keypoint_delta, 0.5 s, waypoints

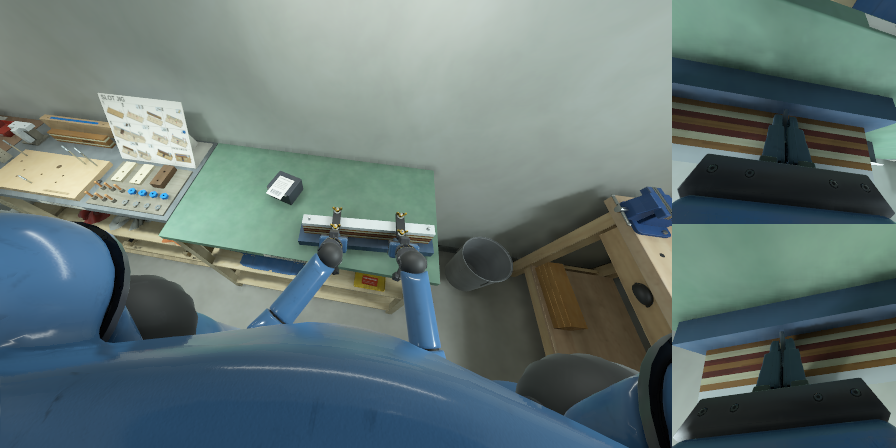R 237 781 376, 7 75 66, -99 0 11, 7. L -1 784 402, 7 75 66, -99 0 11, 7. Base. Camera 854, 0 86 51, 100 0 0

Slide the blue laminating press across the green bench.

R503498498495500501509500499 L503496502511498500496498501 B527498499
